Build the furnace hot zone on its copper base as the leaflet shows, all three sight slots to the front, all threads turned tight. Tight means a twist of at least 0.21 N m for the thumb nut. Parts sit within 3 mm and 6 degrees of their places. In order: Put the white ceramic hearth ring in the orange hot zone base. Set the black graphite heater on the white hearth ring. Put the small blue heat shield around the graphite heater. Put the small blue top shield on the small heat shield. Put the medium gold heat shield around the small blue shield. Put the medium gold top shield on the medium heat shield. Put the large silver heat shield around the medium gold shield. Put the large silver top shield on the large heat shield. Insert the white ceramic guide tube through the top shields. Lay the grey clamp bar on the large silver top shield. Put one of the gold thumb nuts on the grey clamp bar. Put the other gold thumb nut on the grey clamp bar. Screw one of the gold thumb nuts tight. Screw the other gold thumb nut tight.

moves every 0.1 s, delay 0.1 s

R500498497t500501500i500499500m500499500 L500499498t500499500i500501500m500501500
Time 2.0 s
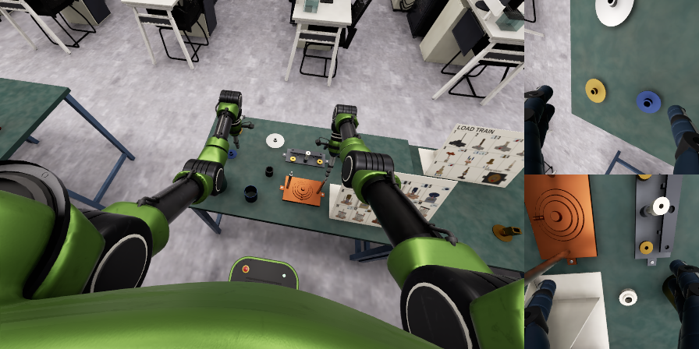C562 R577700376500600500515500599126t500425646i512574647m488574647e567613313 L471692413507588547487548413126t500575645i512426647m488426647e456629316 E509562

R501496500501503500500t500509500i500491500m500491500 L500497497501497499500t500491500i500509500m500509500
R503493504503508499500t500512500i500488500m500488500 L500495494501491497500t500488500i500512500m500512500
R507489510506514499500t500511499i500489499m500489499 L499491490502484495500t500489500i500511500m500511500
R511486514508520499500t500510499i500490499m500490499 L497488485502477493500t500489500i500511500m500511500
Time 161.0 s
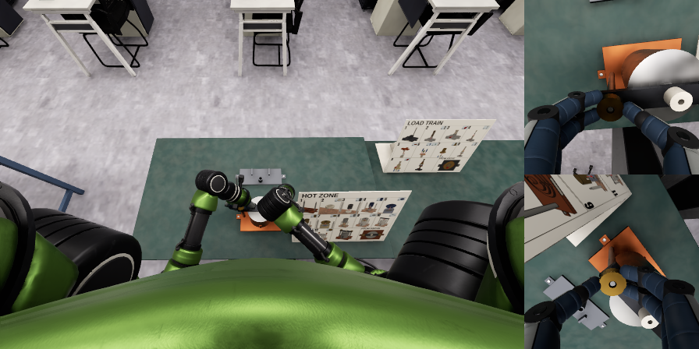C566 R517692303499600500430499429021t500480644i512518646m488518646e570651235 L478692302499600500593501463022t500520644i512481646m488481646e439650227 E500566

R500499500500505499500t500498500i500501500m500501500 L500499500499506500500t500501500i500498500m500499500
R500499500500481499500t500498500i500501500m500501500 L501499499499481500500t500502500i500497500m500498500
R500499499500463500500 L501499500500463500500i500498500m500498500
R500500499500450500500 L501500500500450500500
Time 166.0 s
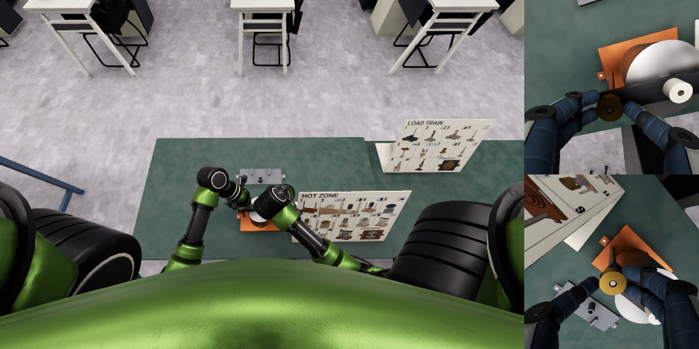C566 R517692303500600499444499417027t500477645i512520646m488521646e573650232 L479692302499600499598501481028t500523645i512478646m488478646e437649223 E500566

R499500499500438500500 L500499499501437500500
R499499499501437501500 L500499499501436500500t500501500i500499500m500499500
R499499499501438501500t500499501i500501501 L500499500502437500500i500501500
R499498501502454502500t500503499i500498500m500497499 L501499501502455500500t500499500i500502500m500501500
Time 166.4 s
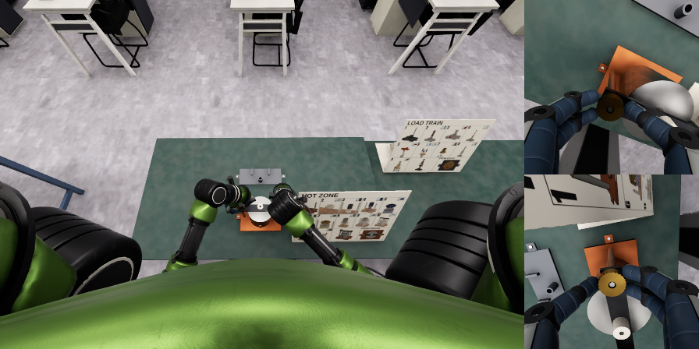C566 R517692303501600498511498401027t500477645i512520646m488522646e577646223 L478693303499600498586502551029t500523645i512477646m488478646e430646215 E500566

R499498501502479502500t500513495i500491497m500490497 L501498501502481499500t500490497i500508498m500507498
R500499501501510501500t500522491i500484494m500484494 L500499500501513500500t500498500i500502500m500502500
R501500500500536500500i500485495m500485495 L500500499501538500500t500491497i500508497m500507498
R501499500500555500500t500518493i500487496 L500500499500556500500t500488496i500511497m500509498
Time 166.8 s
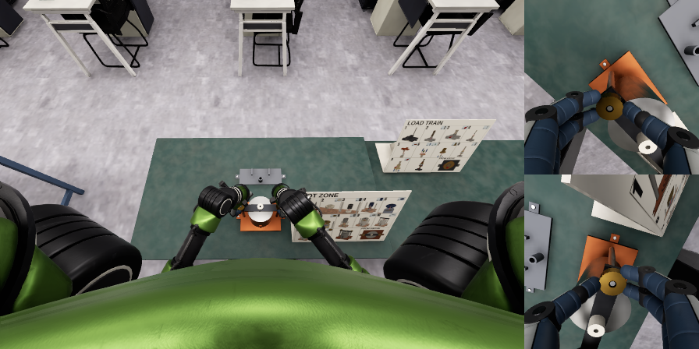C566 R517692303501600500530499405020t500480644i512517645m488518645e578646222 L478692303499600499576501565024t500521645i512480646m488480646e430646215 E500566

R501499499501566500500t500517494i500488496m500487496 L501500499500567499500i500509497m500507498
R501499500501572500500t500516494i500489496m500488496 L501499499500572499500m500507498
R501499499501574499500t500515495i500490497 L500499499499575498500t500487495i500509497m500508497
R500499500501565499500t500509497i500494498m500493498 L500499499499566499500t500492497i500506498m500505498
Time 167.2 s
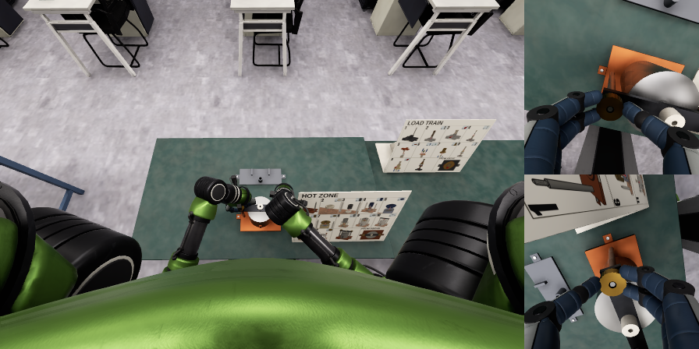C566 R517692303499600499458499409020t500480644i512517645m488518645e573650232 L478692302498600500600502496021t500520644i512481646m488482645e437649223 E500566

R500499500t500501500i500499500m500498500 Lt500499500i500501500m500501500
R500499500500512499500t500499500i500501500m500501500 L501499500499512499500t500501500i500499500m500499500
R500499500500486500500t500498500i500501500m500501500 L501499500499485500500t500502500i500498500m500498500
R500500500500467500500 L501500500500467500500
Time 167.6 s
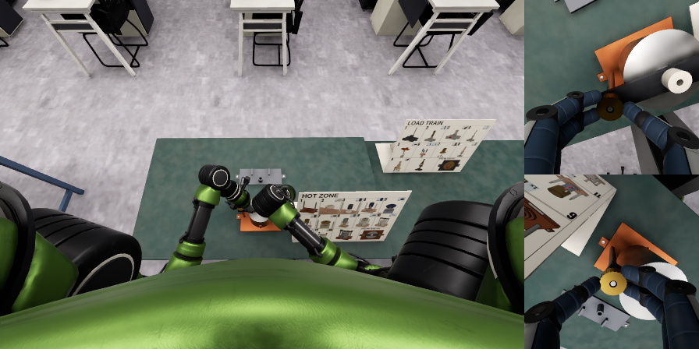C566 R518692303500600500424500435024t500479644i512519646m488520646e569651236 L479692302500600500589500455024t500521644i512480646m488480646e439651228 E500566

R500500500500453500500 L501500500500452501500
R500500499500444500500i500499499 L500500500500443500500
R500499499500439500500t500501500m500500499 L500499500501437500500
R499499499500437501500i500498499 L500499499501436500500
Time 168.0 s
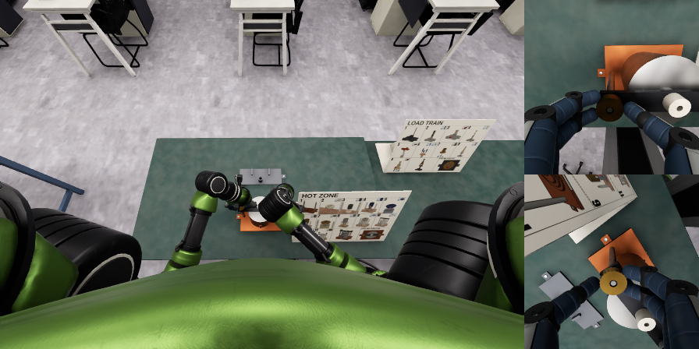C566 R517692303501600499467499405025t500478644i512520646m488521646e575648229 L479693302499600498600501508026t500522644i512479646m488479646e435648219 E500566

R499499500501437501500 L500499500502436500500
R498499500502445502500t500498501i500502501m500502501 L500499500502445500500t500498501i500502501m500502501
R499499501502468502500t500508498i500495499m500495499 L501499501502470499500t500496500i500504500m500503500
R499499500501496501500t500517494i500488497m500488497 L501499500502500499500t500487496i500511497m500510498
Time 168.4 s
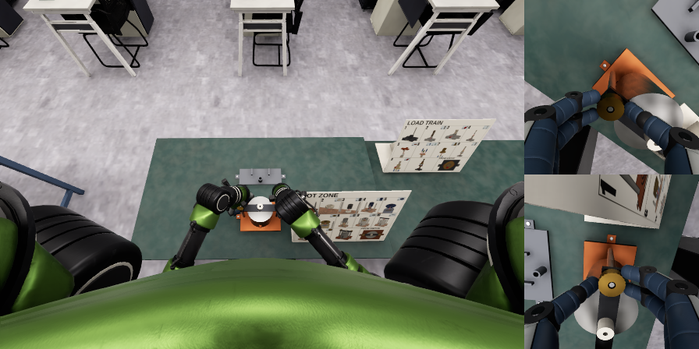C566 R517692303501600499534499406026t500477645i512520646m488521646e577646221 L478692303499600498571502570025t500522645i512479646m488479646e428645215 E500566

R500499500500526501500t500522490i500484494m500483494 L500500499501529500500t500484493i500514495m500512496
R501499500500547500500t500519492i500487495m500486495 L500500499500549500500t500488495i500511496m500509497
R501499499501562500500t500518493i500487496m500487496 L500499499500563500500t500490497i500510497m500507498
R500499499501570500500t500516494i500488496 L500499499500571499500m500507498
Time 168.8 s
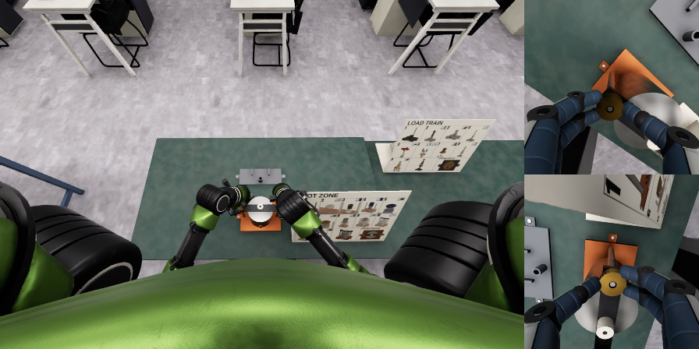C566 R517692303500600498506498400020t500480644i512517645m488518645e577647226 L478693302499600499589502545021t500519644i512481646m488482646e433647216 E500566

R500499499501574499500i500489497m500488497 L500499499500575498500t500488497i500510497m500508498
R500499500501573499500t500515495i500490497m500489497 L500499500499574498500t500489496
R500498500501554499500t500514495i500491497m500490497 L500499500499555499500i500509497m500507498
R500499500501530499500t500512496 L501499500499531499500t500491497i500508498m500506498
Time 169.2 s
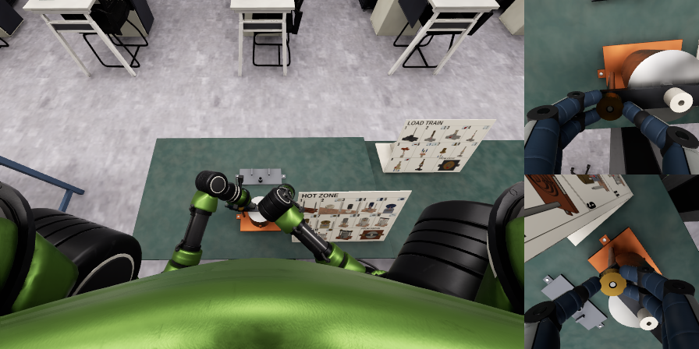C566 R517692303499600499438499422020t500480644i512517646m488519646e571650234 L478693302499600500596501473021t500520645i512481646m488482646e438650225 E500566

R500499500t500511496i500491497m500491497 L501499500t500492498m500505499
R500499500500503499500i500492497 Lt500493498i500507498
Rt500510497
Rt500506499i500495499m500495499 Lt500494498i500507498m500505498
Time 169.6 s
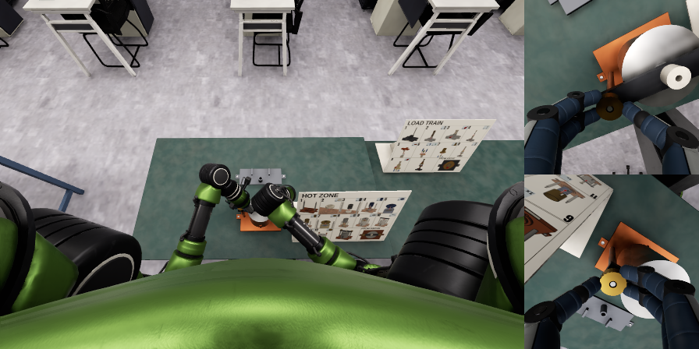C566 R518692303500600500419500441021t500480644i512518646m488519646e567651237 L479692302500600500586500449022t500520645i512480646m488481646e439651230 E500566

Lt500495499i500506499m500504499
R500499500500499500500t500504499i500497499m500497499 L501499500500499500500t500497499i500503499m500502499
R500499500500496500500t500501500i500499500m500499500 L500499501500496500500t500499500i500501500m500501500
R500500500500488500500t500499500i500501500m500501500 L500499501500489500500t500501500i500499500m500499500
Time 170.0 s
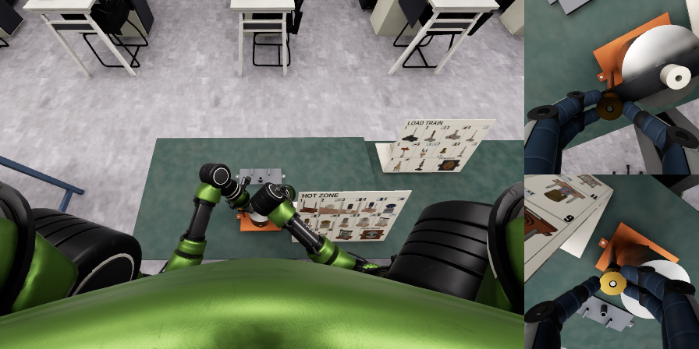C566 R518692303500600500420500440023t500479645i512519646m488520646e567651237 L479692302499600499586500450023t500520645i512480647m488481646e439651230 E500566

R500500500500477500500t500498500i500502500m500502500 L500499501500477500500t500502500i500497500m500497500
R500500500500464500500t500499499 L500500501500463500500t500502500
R500500500500452500500t500499499 L500500500501450501500
R500500499500443501500t500500499 L500500499501442501500
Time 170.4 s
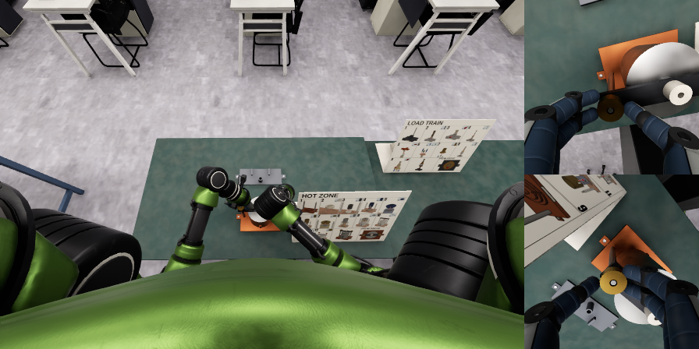C566 R517692303501600499447500416027t500478644i512521646m488521646e572650233 L478692303499600499599501484028t500523645i512477647m488478646e438650224 E500566

R499499499500439501500i500499499 L500499499501438500500m500499500
R499499499501438501500 L500499499501436500500t500501500i500499500
R499499499501438501500i500501500m500501500 L500499500502437500500m500499500
R499499500501448501500t500499501i500500501m500499500 L501499500502448500500t500499500i500501500m500501500
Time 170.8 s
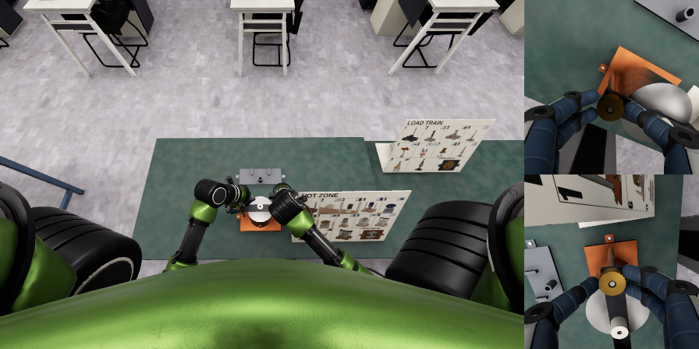C566 R517692303501600498515498401027t500477644i512521646m488522646e577647224 L478692303499600498584502554030t500524645i512476647m488477646e431646216 E500566

R499499501501471502500t500509498i500493499m500492498 L501499501502473499500t500492498i500507498m500506499
R500499501501500501500t500518493i500486495m500485495 L501500500502503499500t500499500i500501500m500501500
R500500500501529501500t500521491i500483494m500483494 L500500499501531500500t500492497i500507498m500506498
R501500500500550500500t500517493i500486495m500486495 L500500499500551500500t500487495i500512496m500511496
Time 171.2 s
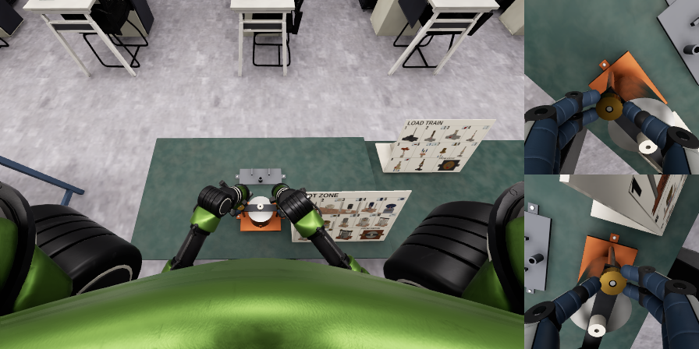C566 R517692303501600499528499404020t500480643i512518645m488518645e577646222 L479692303499600499578501563024t500520645i512479646m488480646e429645214 E500566

R501499500501563500500 L500500499500564500500t500485494i500512496
R501499500501571500500t500516494i500487496m500488496 L501499499500571499500i500510497m500510497
R501499499501574499500t500515495i500488496 L500499499499575499500
R501499499501571499500t500511496i500491497m500491497 L500499499499571499500t500489496i500507498m500508498
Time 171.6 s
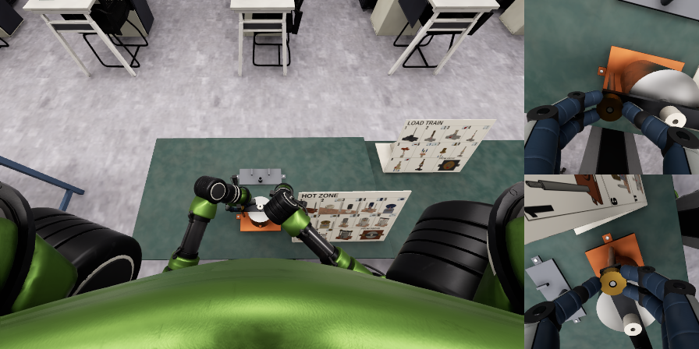C566 R517692303499600499454499411020t500480644i512518646m488518645e573649232 L478693302498600500600502492021t500519644i512482645m488481645e437649222 E500566

R501499499501548499500t500504499i500497499m500497499 L500499499499549499500t500496499i500502499m500503499
R500499500500521499500t500499500i500501500m500501500 L500499500499521499500t500501500i500499500m500499500
R500499500500492499500t500498500i500501500m500501500 L500499500499492500500t500502500i500498500m500498500
R500499500500472500500 L500499500499472500500
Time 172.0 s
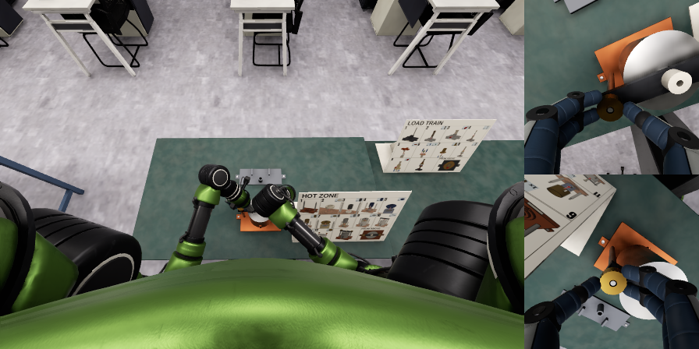C566 R517692303500600500425500434024t500479644i512520646m488520646e569651236 L479692302500600500590500456025t500522644i512480646m488479646e439651228 E500566

R500500499500456500500 L500499500500456500500
R500500499500446500500 L500500499500445500500
R500500499500440500500 L500500499501439501500
R499499499501437500500 L500499499501436501500
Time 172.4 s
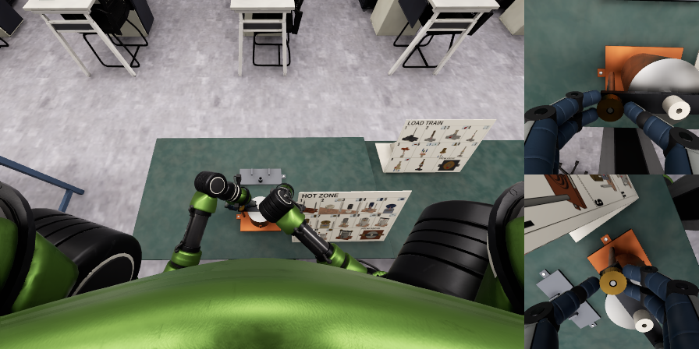C566 R517692303501600499471499404025t500478644i512521646m488520646e575649230 L478693303499600498599501512026t500522644i512480646m488479646e436648220 E500566

R499499499501437501500 L500499500502436500500
R499499500501441502500t500496502i500499501m500502501 L500499501502440500500t500503501i500501501m500501501
R499499501501461502500t500505499i500496499m500496499 L501499501502462499500t500495499i500504499m500503499
R499499501502487502500t500515495i500489496m500488496 L501499501502490499500t500486495i500511497m500511497
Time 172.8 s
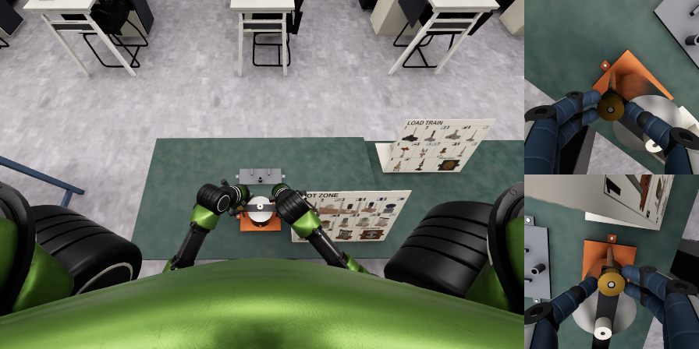C566 R517692303501600498532498405027t500476645i512520646m488521646e577646223 L478692303499600498573502568027t500523644i512480646m488479646e429646215 E500566

R500499500501518501500t500523490i500483493m500481493 L500499500501522500500t500477491i500517494m500517494
R500499500500542500500t500519492i500484494m500484494 L500500499500545500500t500481492
R501499500500559500500t500518493i500485495m500485495 L501499499500560500500t500484494i500514495m500513496
R501499500501569499500t500515495i500488496m500488496 L501499499500569499500m500513496
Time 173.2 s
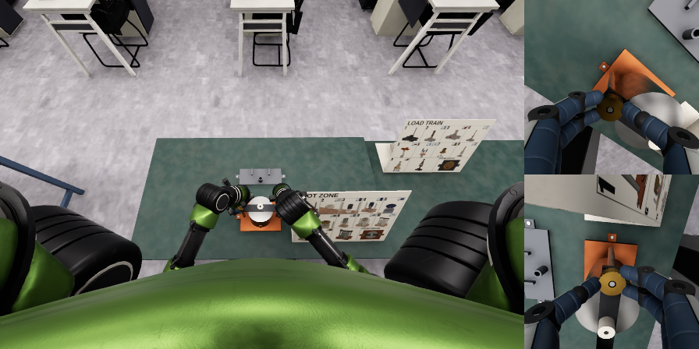C566 R517692303500600498502498400020t500480643i512517645m488518645e577647225 L478693303498600499591502541020t500519643i512482646m488481645e432647216 E500566

R501499500501573499500t500512496i500490497m500490497 L500499499500574498500t500485495i500512496m500512496
R500498500501575499500 L500499499499576498500t500487495i500511496m500511496
R501498500501558499500t500506498i500495498m500495498 L500499499499560498500t500493498i500505499m500505499
R500499500501532499500t500500499i500499500m500499500 L500499500499533499500t500499500i500499500m500499500
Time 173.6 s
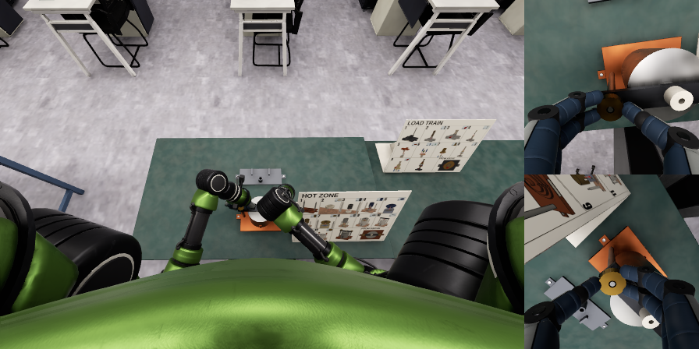C566 R517692303499600500429499430021t500480644i512518646m488519646e570651235 L479692302499600500592501462021t500520644i512482646m488481646e439650228 E500566

R500499500500502499500t500498500i500501500m500501500 L500499500499503500500t500501500i500498500m500498500
R500499500500480500500m500501500 L501499500500480500500t500501500m500498500
R500499500500462500500 L501499500500462500500t500500499
R500500500500449500500 L500500499500449500500
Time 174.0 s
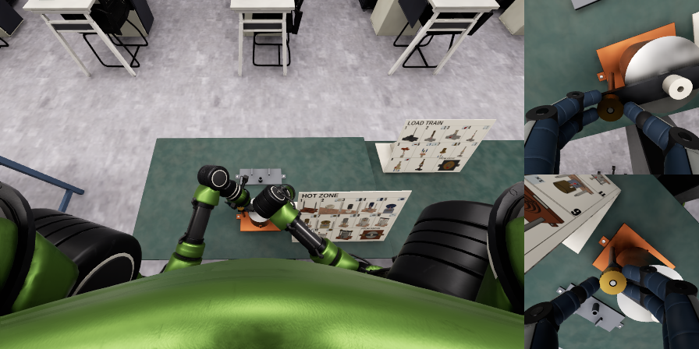C566 R517692303500600500436500423025t500478644i512521646m488521646e570650234 L479692303499600499596500472025t500522644i512480646m488479646e438650226 E500566

R500500499500442500500 L500500500500441500500
R499500499500438500500t500501500i500498499 L500500499501437500500
R499499499501437501500m500499499 L500499500501436501500
R499499500501437501500t500502500 L500499500502437501500
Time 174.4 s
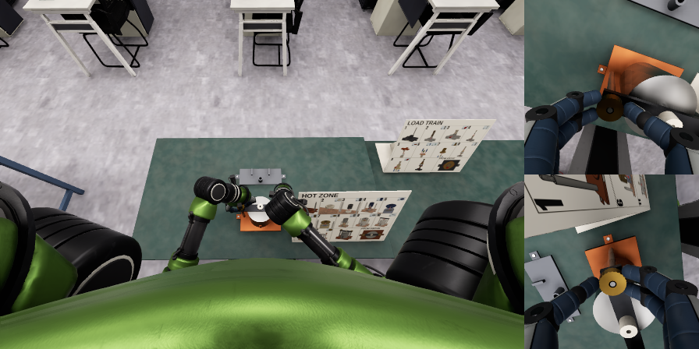C566 R517692303501600498500498400025t500478644i512520646m488520646e577647226 L478693303499600498591502541025t500522643i512480646m488479646e433647217 E500566

R499498501501452502500t500501501i500499500m500498500 L500498501502452500500t500500501i500501500m500502500
R498499501501476502500t500510497i500492498m500492498 L501498501503478499500t500491498i500508498m500509498
R499499500501506501500t500519493i500485495m500485495 L500499500502509499500t500482494i500515495m500515495
R500500500501533501500t500514495i500488496m500488496 L501500499500536500500t500481492i500517494m500517494
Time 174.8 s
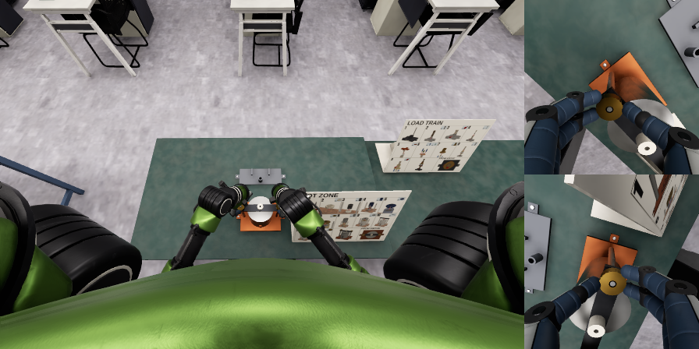C566 R517692303501600499536499407021t500480644i512518645m488519645e577646221 L478692303500600499572501570021t500519644i512481646m488480646e428645214 E500566

R500499500501553501500t500514495i500488496m500487496 L501500499500555500500t500482493i500517494
R500499500501565500500t500515494i500488496m500487496 L501500499500566499500t500484494i500514495m500514495
R500499500501572500500 L501499499500572499500t500486495i500513496m500513496
R500499500501575499500t500514495 L500499499499574499500t500487495i500512496m500512496
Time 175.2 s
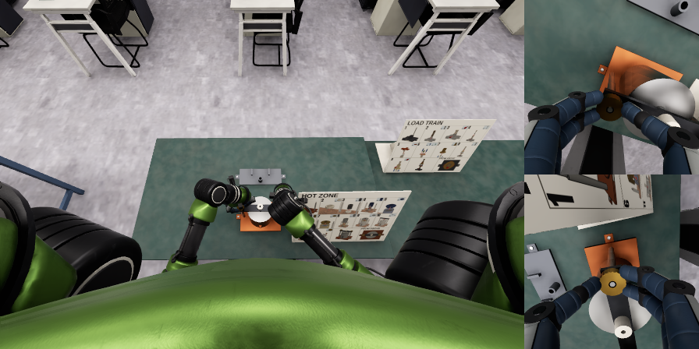C566 R517692303500600499470499405020t500480644i512517645m488518646e575649229 L478692302498600500600502508020t500519643i512482646m488481646e435648220 E500566

R500499500501569499500t500513496i500489497m500488497 L500499499499568499500t500488496i500511497m500511497
R500499500501547499500t500512496i500490497 L500499499499546499500
Rm500489496 L500499499499524499500t500489497i500510497m500510497
R500499500500508499500t500510497i500490497m500489496 Lt500490497i500509497
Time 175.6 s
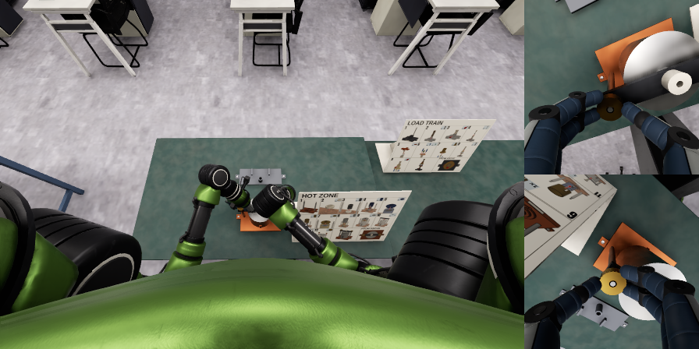C566 R517692303500600500421500439021t500480644i512518646m488519646e568651236 L479692302499600500587500450021t500520644i512482646m488481646e439651230 E500566

Rt500509497i500491497m500490497 Lt500491497i500508497m500509497
Rt500508497i500492497m500491497 Lm500508498
Rt500507498i500493498m500492498 Lt500493498i500507498m500507498
R500499500500498500500t500503499i500497499m500496499 L500500499500498500500t500497499i500503499m500503499
R500500500500495500500t500499500i500501500m500501500 L500500499500495500500t500501500i500499500m500500499
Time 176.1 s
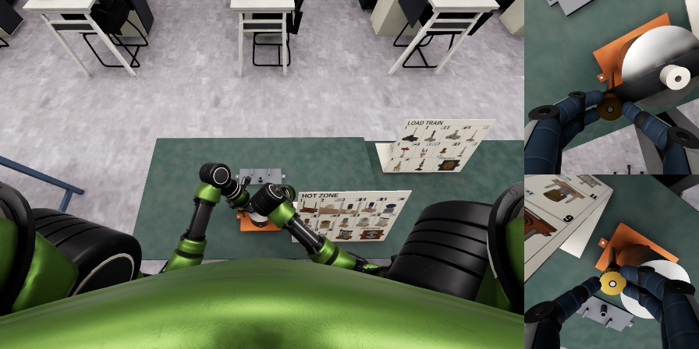C566 R517692303500600500419500441021t500480644i512518646m488519646e567651237 L479692302500600499585500448021t500520644i512482646m488481646e439651231 E500566

R500500500500485500500t500498500i500502500m500502500 L500501499500485500500t500502500i500498500m500498500
R500500500500473500500t500498500i500502500m500502500 L500501500500473500500t500502500i500498500m500498500
R500500500500459500500 L500500500500459501500
R500500500500448500500 L500500500501447501500
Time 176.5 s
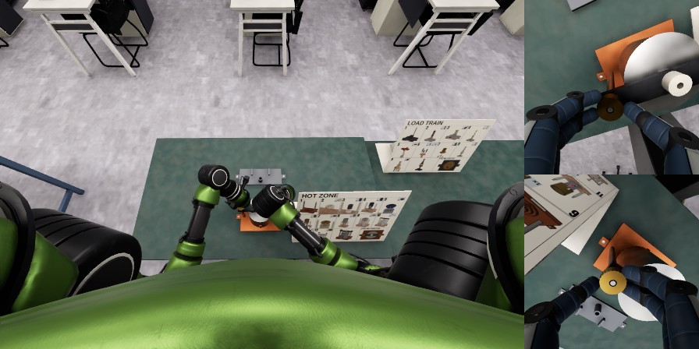C566 R517692303500600500429500430026t500478644i512521646m488521646e569651235 L479693302500600499592500461026t500522644i512480646m488479646e439650228 E500566

R500500499500442500500t500501500 L500499500501440501500
R500499499500438501500 L500499499501436500500i500499500m500499500
R499499499501438501500 L500499500502436500500i500498500
R499499500501439502500t500498501i500500501 L500499500502437500500t500502501i500500501
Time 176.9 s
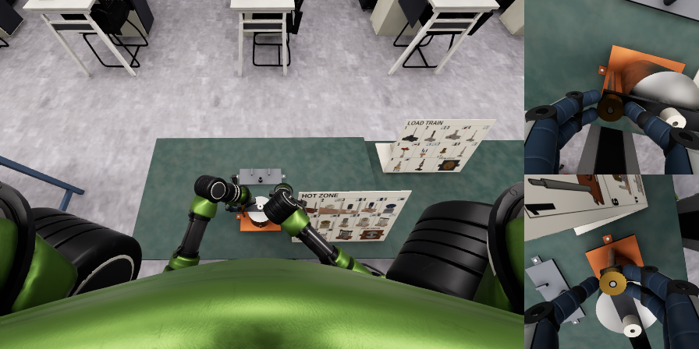C566 R517692303501600498484499401026t500478644i512521646m488521646e576648228 L478693303498600498597502525027t500523644i512479646m488478646e435648219 E500566

R498499501502454502500t500501500i500499500m500498500 L500499501503455499500t500501501i500501500
R499499501502478502500t500509497i500493498m500492498 L501499501503481499500t500495499i500506499m500505499
R500499500501509501500t500518493i500486495m500486495 L500500500501513500500t500485495i500512496m500512497
R501500500500536500500t500517493i500486495m500486495 L500500499500538500500t500498501i500500501m500502501
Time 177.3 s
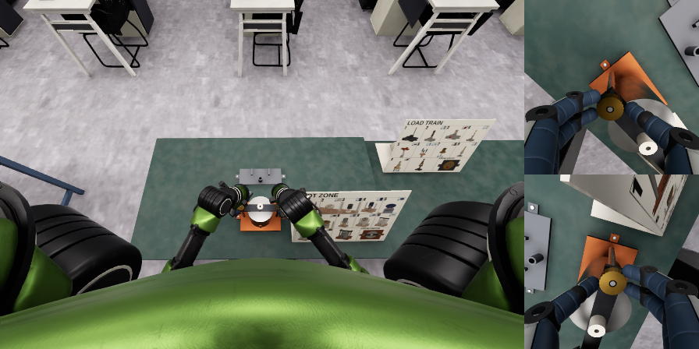C566 R517692303500600500538500408022t500480644i512519646m488519646e577646221 L478692303500600499570501572024t500521644i512480646m488480646e428645214 E500566

R501500500500555500500t500515494i500489496m500488496 L501500500500556500500t500497500i500504499m500501500
R501499500500567500500t500515495i500490497 L501500499500567499500t500490497i500509497m500506498
R501499500501573499500t500514495 L501499500500573499500t500487495i500511496m500508497
R501499499501575499500 L500499499499575498500t500491497i500507498m500505498
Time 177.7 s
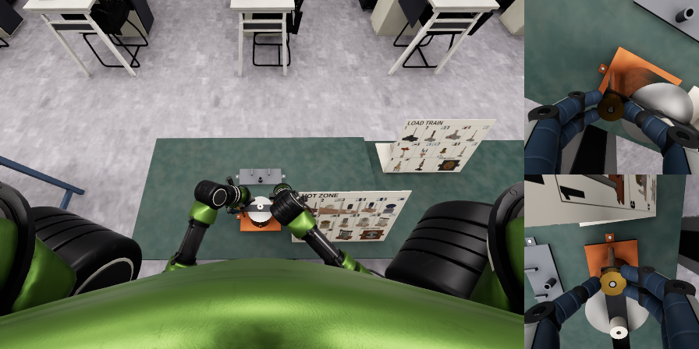C566 R517692303499600499478499402021t500480644i512518645m488518646e575649230 L478693302498600500598502517022t500520645i512482646m488481646e436648220 E500566

R500499499501565499500t500508498i500494498m500493498 L500498499499566498500t500494498i500505499m500504499
Rt500501500i500499500m500499500 Lt500499500i500501500m500501500
R500499500500512499500t500499500i500501500m500501500 L500498500499512500500t500501500i500499500m500499500
R500499500500486499500t500498500i500501500m500501500 L500499500499485500500t500503500i500497500m500497500
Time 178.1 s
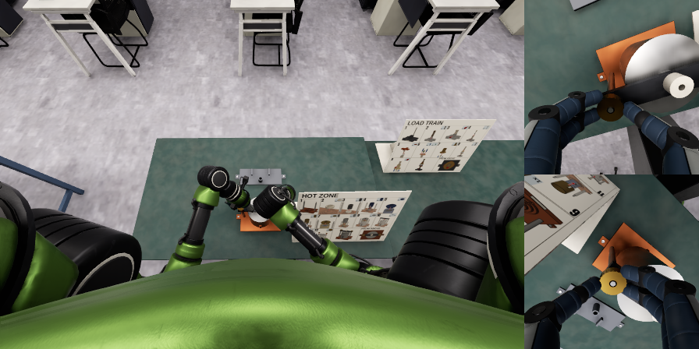C566 R517692303500600500423500436023t500479644i512519646m488519646e568651236 L478693302500600500588500453023t500521645i512481646m488481646e439651229 E500566

R500499500500467500500 L501499500500466501500
R500499499500452500500 L500500499500451500500
R500500499500444500500t500501499i500499499 L500500499501443500500i500498500m500499500
R499500499500439500500m500500499 L500499499501438500500i500498500m500499500
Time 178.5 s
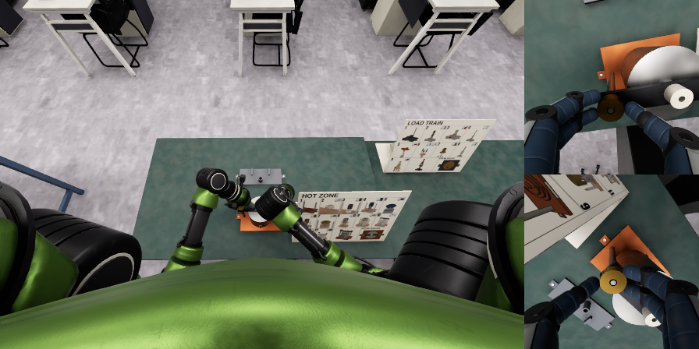C566 R517692303500600499452499412026t500478644i512521646m488520646e574649231 L478693303499600499600501491028t500524645i512479646m488478646e437649222 E500566

R499500499500437501500t500501500 L500499500501436500500t500501500i500498500m500498500
R499499500501437501500 L500499500501436500500
R499498500502445502500t500497502i500502501m500501501 L501499501502445500500t500497500i500503500m500503500
R499499501502468502500t500507498i500495499m500494499 L501499501502470500500t500496499i500504499
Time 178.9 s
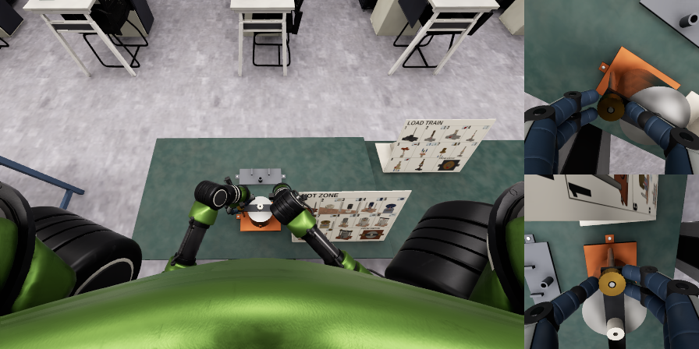C566 R517693303501600498513498401025t500478644i512520645m488520645e577647224 L478693303499600498585502552030t500524645i512477646m488477646e431646215 E500566

R499499501501496501500t500517494i500488496m500487496 L501499501502500499500t500500501i500501500m500500501
R500500500500526501500t500522491i500483494m500483494 L500500499501529500500t500498500i500502500m500501500
R501499500500548500500t500513495i500490497m500489496 L500500499500549500500t500490497i500508498m500508498
R501499500501563500500t500512496i500490497m500489497 L501500499500563500500t500481493i500515495m500515495
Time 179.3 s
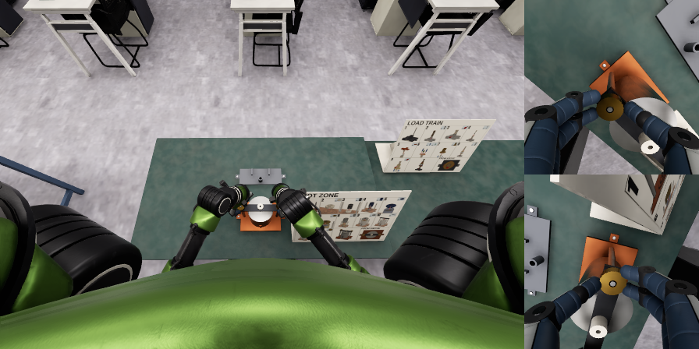C566 R517692303500600499523499403020t500480644i512518645m488518645e577647223 L478693303499600499581501559025t500522645i512480646m488479647e431646215 E500566

R501499500501571500500t500514495i500490497 L501499499500570499500t500482493
R501499500502574499500t500515495i500489497m500487496 L500499499499574498500t500485494i500511496m500511496
R500499499501572499500t500513495i500490497m500489496 L500499499499573498500t500489497i500508498m500508498
R500499499501551499500t500504499i500496499m500495499 L500498499499551499500t500496499i500503499m500503499
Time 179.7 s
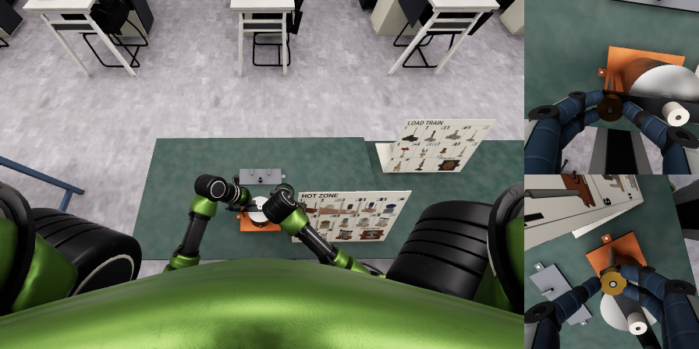C566 R517692303499600499446499416021t500481644i512518645m488519646e571650234 L478693302499600500599501483021t500520644i512483646m488481646e438650225 E500566

R500499500500524499500t500499500i500500499m500501500 L500498499499524499500t500501500i500499500m500499500
R500499500500494499500t500498500i500501500m500502500 L500499499499494500500t500502500i500498500m500498500
R500499500500474499500 L500499499500473500500i500498500m500498500
R499499499500457500500 L500499500500456501500i500498500
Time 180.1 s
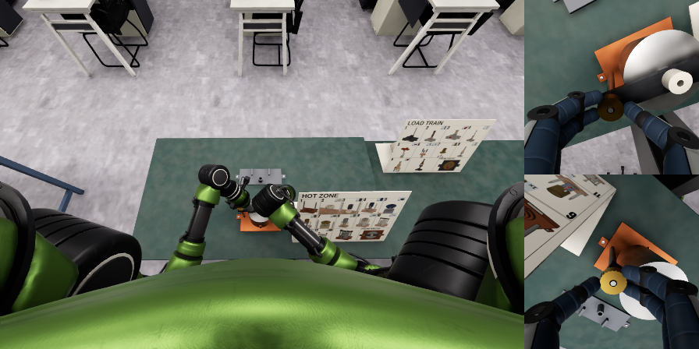C566 R518692303500600500427500432025t500478644i512520646m488521646e570651235 L479693302500600499591500459025t500522645i512481646m488479646e439650227 E500566

R499500499500447500500 L500500500500446501500m500499500
R500500499500440501500t500501500 L500500500501439500500
R500500500500438501500i500499499 L500500500501437500500
R499499500501437501500 L500499500502436500500
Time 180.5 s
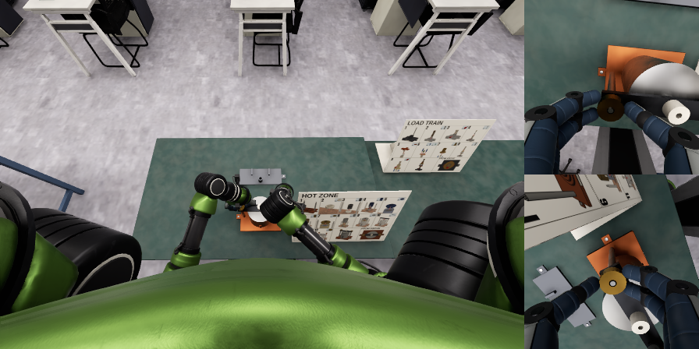C566 R517692303501600499478499402025t500478644i512520646m488521646e576648227 L478693303499600498598502520027t500523645i512479646m488478646e434647218 E500566

R498499500501439501500t500497502i500500501m500499501 L500498500502439500500t500499501i500501501m500502501
R499499500502458501500t500504499i500497500m500496499 L501498501502459499500t500497500i500502500m500503500
R499499501502484502500t500514496i500490498m500489497 L501499501502487499500t500489496i500508497m500509497
R500499500501516501500t500520492i500485495m500485494 L500500500501519500500t500483494i500513496m500513496
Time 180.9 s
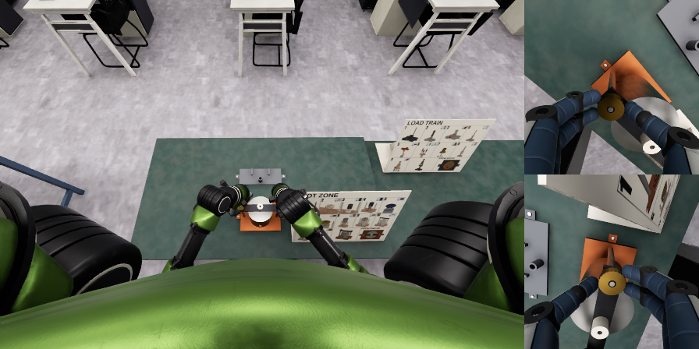C566 R517692303501600499538499408024t500479644i512519646m488519646e577646221 L478692303500600498569501572024t500521645i512480646m488480647e428645215 E500566

R501499500500541501500t500515494i500488496m500488496 L500500499501542500500t500492497i500508498m500508498
R501499500500558500500t500514495 L501500499500559500500t500493498i500506499m500506498
R501499500501568500500t500513496m500489497 L501499499500568499500t500492497
R501499500501572499500i500490497 L500499499500574499500t500492498
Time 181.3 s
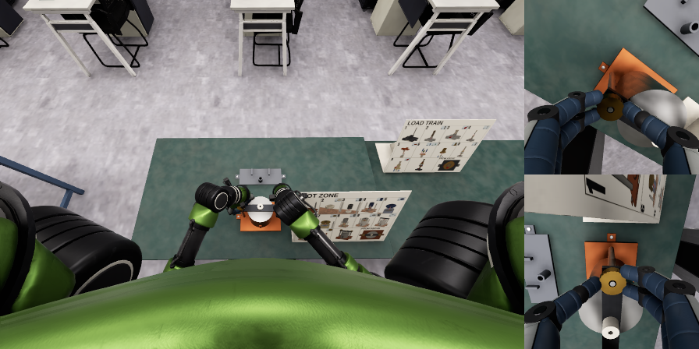C566 R517692303500600499494499400021t500480644i512518646m488518646e576648227 L478693302498600499594502534021t500520644i512482646m488481646e434647218 E500566

R501499500501575499500t500512496i500491497m500490497 L500499499499576499500
R501499500501562499500t500511496m500491497 L500499499499563499500
R500499500501539499500t500509497i500492497m500492497 L500499499499540499500
R500499499500518499500t500508498i500492498m500492498 Lt500493498i500504499m500504499
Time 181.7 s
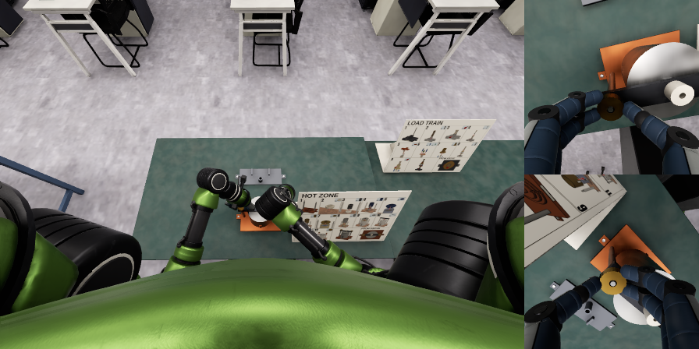C566 R518692303500600500425500434021t500481644i512519646m488519646e568651236 L478693302499600500590501457022t500520645i512482646m488481646e439651229 E500566

Rt500507498i500492498m500492498
Rm500493498 Lt500494498
Rt500507498i500493498 Li500504499m500504499
R500499500500499500500t500505499i500495499m500495499 Lt500496499i500503499m500503499
